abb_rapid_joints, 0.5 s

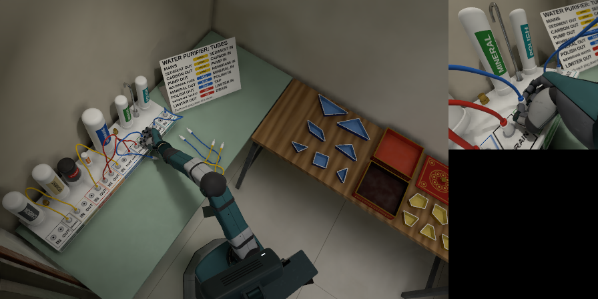R joints -5 41 94 -19 67, 793 95 67, 57 60 -56, 73 -68 1, 0, tips 19 34 106, 20 58 109, 6 34 90. Torso joints 480. Base. Camera -12 351 1580, 32 -33 -89, -56 -82 11
MoveAbsJ [-4.5,41.3,93.9,-19.2,67.4], vmax, fine, tool0;
g_MoveTo 0.0;
Set_thumb [18.8,34.1,106.2];
Set_index [19.7,57.8,108.7];
Set_middle [5.7,34.5,89.7];
Set_torso [480.0];
Set_base [0.0,0.0,0.0];

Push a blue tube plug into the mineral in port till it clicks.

MoveAbsJ [-4.5,43.3,95.3,-25.3,63.7], vmax, fine, tool0;
Set_thumb [19.8,52.0,96.1];
Set_index [22.4,40.8,97.5];
Set_middle [6.9,41.4,71.6];
